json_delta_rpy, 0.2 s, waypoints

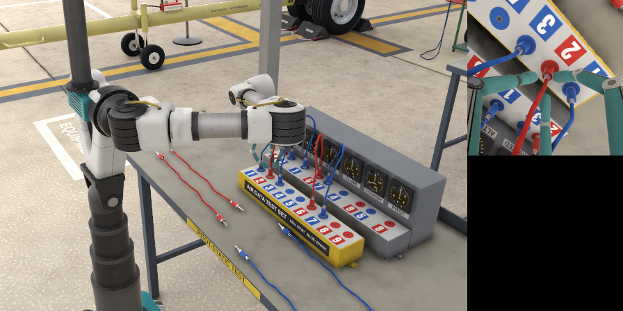R 560 -118 124, 17 -4 -98, -24 97 -8, 27, tips 0 -18 200, 16 9 199, -20 12 200. Base. Camera -408 -1311 1020, 49 72 -49, 83 -56 1

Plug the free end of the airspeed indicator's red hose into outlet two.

{"arm": {"position": {"x": 0.3, "y": 0.0, "z": 4.4}, "thumb": {"thumb_x": 0.0, "thumb_y": 0.3, "thumb_z": 0.0}, "index": {"index_x": 0.1, "index_y": 0.3, "index_z": -0.1}, "middle": {"middle_x": -0.2, "middle_y": -0.8, "middle_z": -0.1}}}
